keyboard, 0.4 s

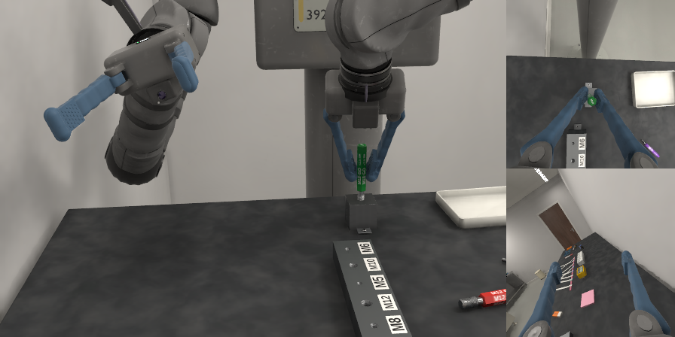R -134 151 608, -8 7 -99, -93 34 10, 124. L 142 335 878, 5 91 40, 99 0 -11, 11. Camera 421, -1 35 94, 100 4 0

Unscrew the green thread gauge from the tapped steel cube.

L> a1 s1 q44 x11
